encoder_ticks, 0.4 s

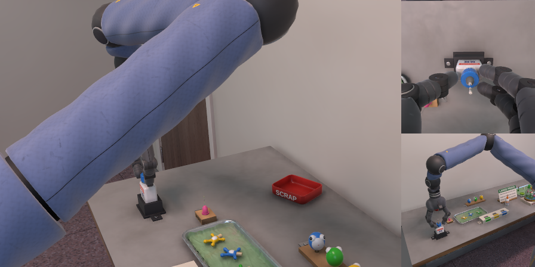R joints 117 22 -105 107 -78 22 122, 699 -2 98, 0 1 -100, 60 80 1, 30, tips 0 -27 176, 15 26 178, -15 26 178. Torso joints 459. Camera -149 -841 638, 73 58 -36, 59 -80 -9
3381,2293,853,3268,1165,2301,3435,30,0,-27,176,15,26,178,-15,26,178,459

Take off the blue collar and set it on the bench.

3421,2281,798,3275,1220,2324,3786,30,0,-27,176,15,26,178,-15,25,178,458
